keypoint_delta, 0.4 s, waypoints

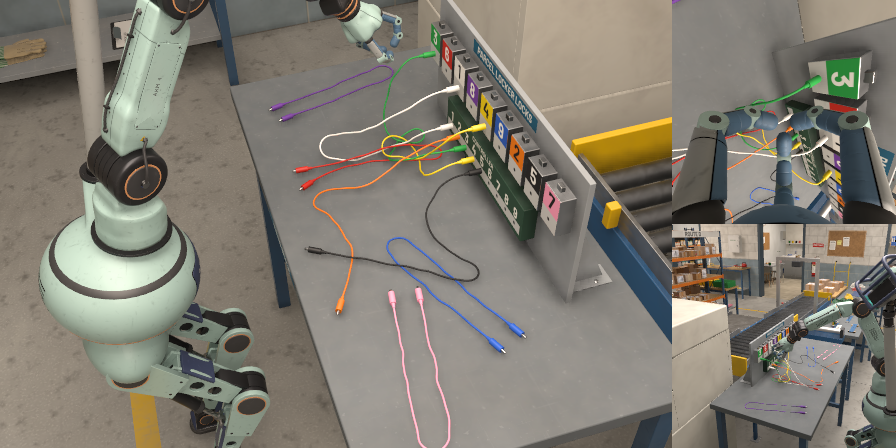R 65 1017 1590, 58 80 17, 73 -42 -54, 17, tips 0 -16 132, 14 8 133, -14 8 132. Base. Camera 2088, -4 70 72, 100 6 0

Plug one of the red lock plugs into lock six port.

R465518475431532451455535484t500500500i500500499m500500500 B500500500
